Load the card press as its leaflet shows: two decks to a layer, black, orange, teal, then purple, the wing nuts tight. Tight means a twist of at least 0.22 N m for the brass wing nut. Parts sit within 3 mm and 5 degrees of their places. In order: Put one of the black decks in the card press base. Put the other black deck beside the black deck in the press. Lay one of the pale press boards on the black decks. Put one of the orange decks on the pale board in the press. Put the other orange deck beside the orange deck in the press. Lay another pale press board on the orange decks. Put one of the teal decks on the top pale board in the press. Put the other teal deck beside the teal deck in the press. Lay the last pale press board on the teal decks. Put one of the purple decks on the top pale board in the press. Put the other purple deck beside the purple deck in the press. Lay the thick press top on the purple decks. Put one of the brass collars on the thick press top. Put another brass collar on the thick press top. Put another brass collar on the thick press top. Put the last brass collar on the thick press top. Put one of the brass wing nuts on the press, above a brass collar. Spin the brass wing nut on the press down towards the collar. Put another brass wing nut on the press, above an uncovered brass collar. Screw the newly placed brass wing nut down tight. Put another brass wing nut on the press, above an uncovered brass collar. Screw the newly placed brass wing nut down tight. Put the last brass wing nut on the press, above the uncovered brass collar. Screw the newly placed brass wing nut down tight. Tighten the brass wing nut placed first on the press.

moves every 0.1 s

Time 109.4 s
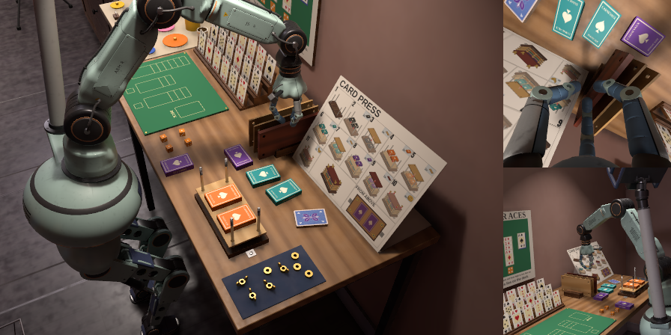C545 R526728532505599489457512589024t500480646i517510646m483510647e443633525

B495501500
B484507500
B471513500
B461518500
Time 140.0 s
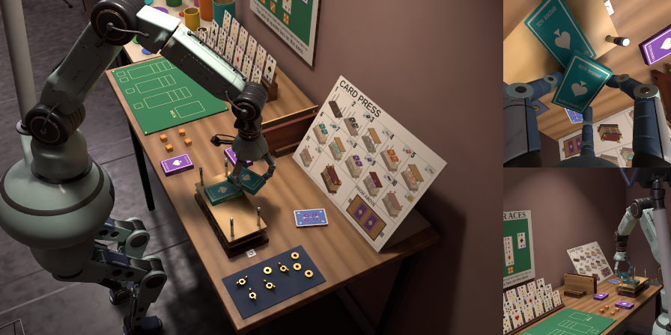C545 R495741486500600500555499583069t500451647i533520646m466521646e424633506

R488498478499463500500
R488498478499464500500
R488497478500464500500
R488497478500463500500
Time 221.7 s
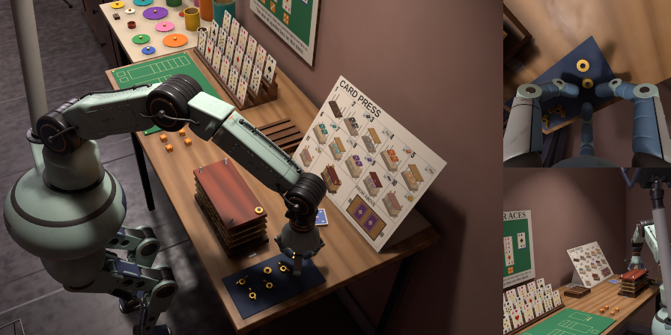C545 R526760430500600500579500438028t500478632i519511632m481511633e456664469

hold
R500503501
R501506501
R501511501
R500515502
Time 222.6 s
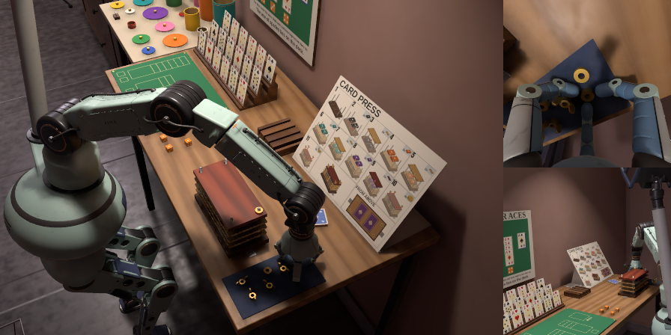C545 R526769431500600500579500438028t500478632i519511632m481511633e458668469

R500502500
hold
hold
Rt500505500i496498500m505497500
hold
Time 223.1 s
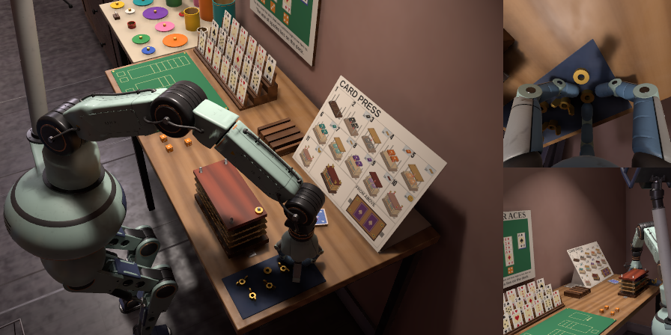C545 R526769431500600500579500438026t500479632i519510632m482510633e458668469

Rt500505500i496498500m505497500
Rt500504500i496498500m505497499
Rt500503500i496498500m505497499
Rt500499499i499500499m502499498
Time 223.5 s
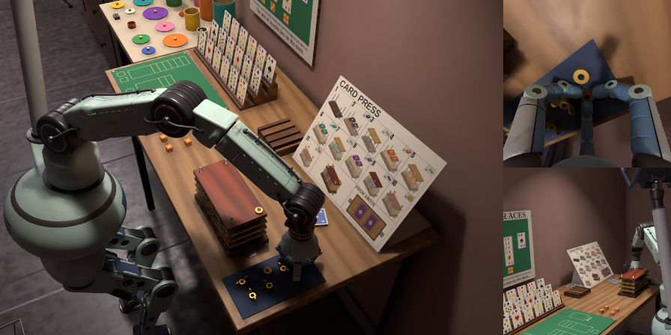C545 R526769431500600500579500438016t500484633i515508633m487508633e458668469

Rt500501498i496498497m504498497
R500501500t500502498
hold
R500498500
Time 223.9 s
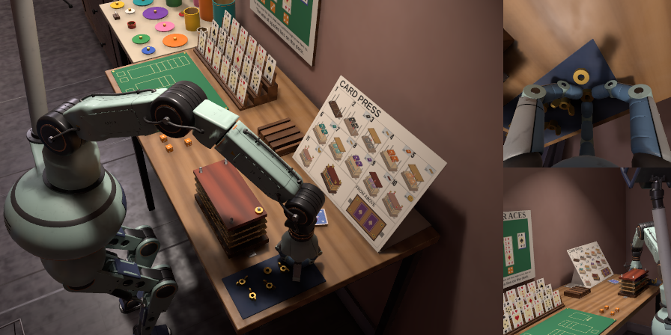C545 R526769431500600500579500438016t500484632i514508632m487507632e458668469

R500495500
R500492500
R500490500
R500487500
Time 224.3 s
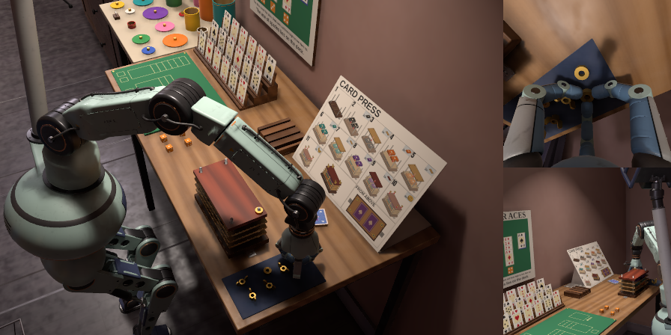C545 R526766431500600500579500438016t500484632i514508632m487507632e457667469

R500483500
R499471501
R497460502
R491456508
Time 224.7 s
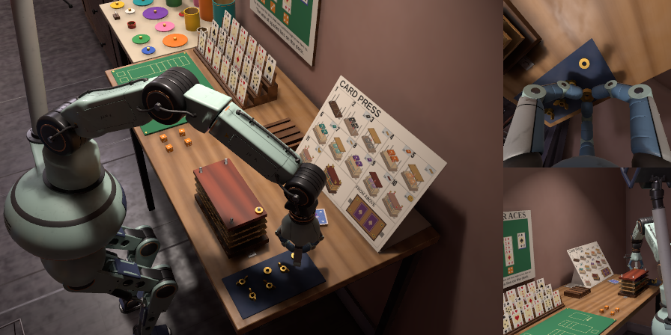C545 R525752432501600500579499438016t500484632i514508632m487507632e454660471

R484460515
R476464524
R468470530
R464476533
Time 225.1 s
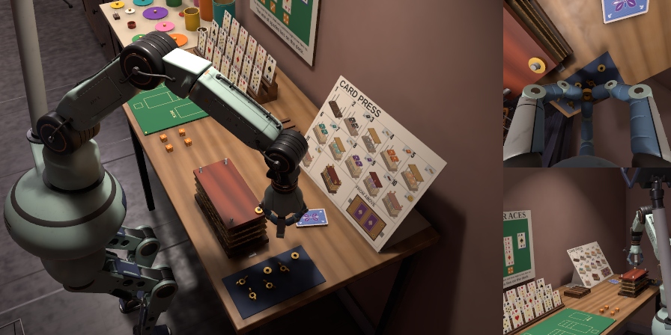C545 R513737442501600499579499438016t500484632i514508632m487507632e444643479

R463479535
R462485537
R461490538
R460494538
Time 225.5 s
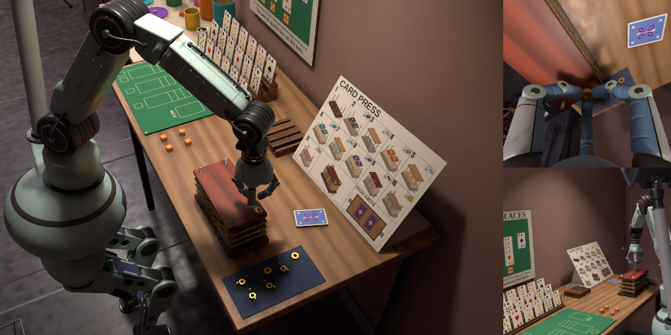C545 R497731458501600499579499438016t500484632i514508632m487507632e429629491

R460496539
R460497539
R459497539
R459496539i496498498m504497498
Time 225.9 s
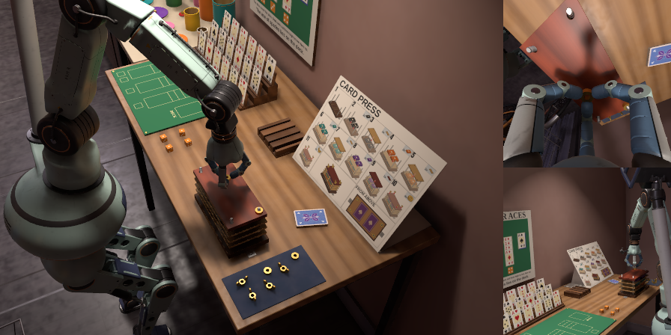C545 R479730475501600499579499438016t500484632i514508632m487507632e413620500

R461497538501500501500
R464499535
R470501529
R480503519
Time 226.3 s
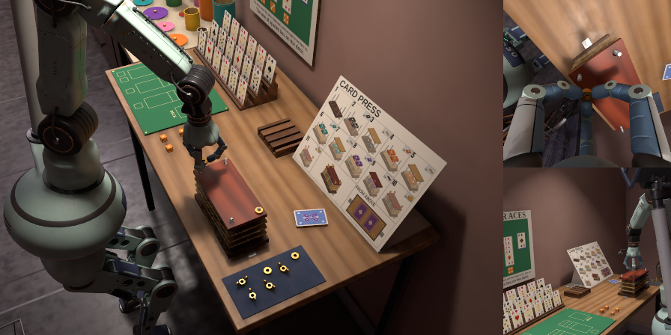C545 R464729489501600499579499438015t500484632i514508632m487507633e397615506

R489504510
R496503504
hold
hold
hold
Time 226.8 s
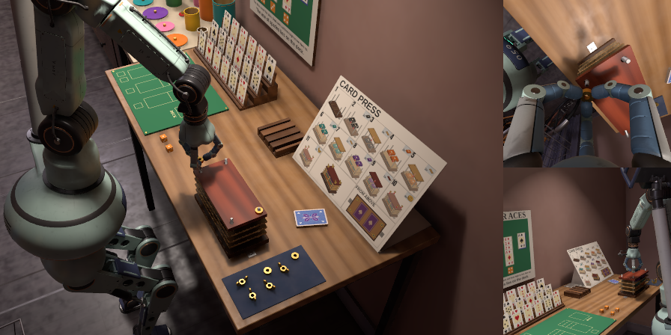C545 R462730490500600500579500438015t500484632i514508632m487507633e395615507

hold
R500503500
R500506500
R500510500
R500513500i497497498m504498497
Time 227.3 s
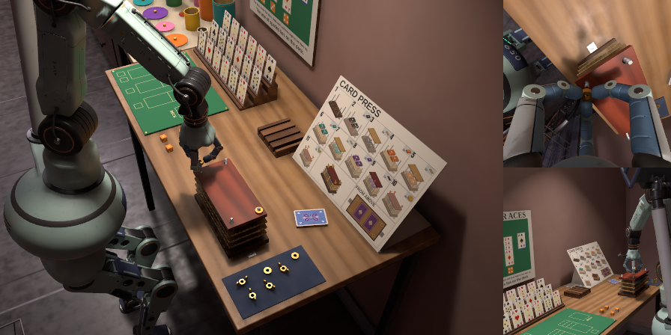C545 R462733490500600500579500438015t500484632i514508632m487507633e397615506

R500513500
R500510500
R500508500
R500508500
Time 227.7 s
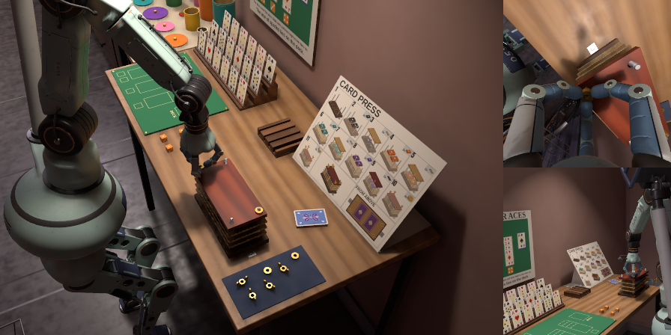C545 R462738490500600500579500438015t500484632i515507632m487507632e401616506

R500507500
R500504500
R500502500
hold
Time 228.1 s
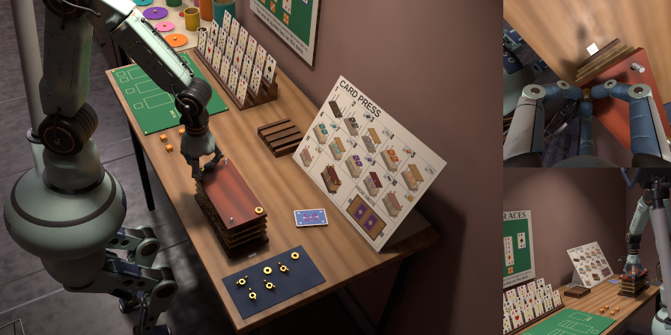C545 R462740490500600500579500438015t500484632i515507632m487507632e402616506

hold
hold
Rt500501499i498499499m501499499
Rt500499500i499500500m501500500
Rt500498500i502501500m498501500
